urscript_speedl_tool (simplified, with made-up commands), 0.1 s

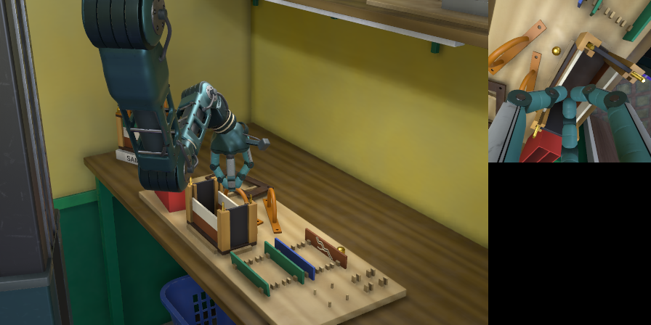R -34 656 1402, 3 100 1, -85 3 -52, 6, tips 0 -13 150, 9 5 149, -9 5 150. Base. Camera 813, 0 39 92, 100 1 0

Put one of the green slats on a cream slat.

speedl(in_tool([0.202, 0.082, -0.042, 0.00, 0.00, 0.00]), a=5)
rq_move(238)
set_thumb([0.000, -0.070, 0.038])
set_index([0.098, 0.051, 0.056])
set_middle([-0.097, 0.051, 0.056])
set_base([0.000, 0.000, 0.00])
